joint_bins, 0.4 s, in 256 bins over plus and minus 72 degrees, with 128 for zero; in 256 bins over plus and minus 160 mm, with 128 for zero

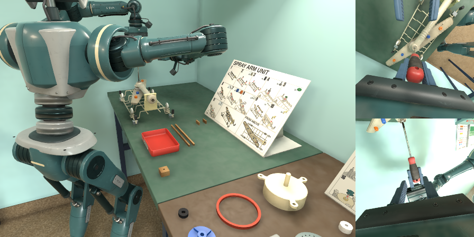R joints 117 71 -131 112 -162 -42 -113, 439 -151 289, 20 98 -5, -98 20 -1, 42. L joints 115 1 -97 70 -65 93 -47, 462 -51 287, 0 2 -100, -91 41 1, 31. Torso joints 389. Base. Camera -594 -688 466, 85 33 -42, 36 -93 0

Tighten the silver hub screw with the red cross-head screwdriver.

128 128 128 128 128 128 128 98 133 127 120 128 136 123 204 0 128 128 128 128
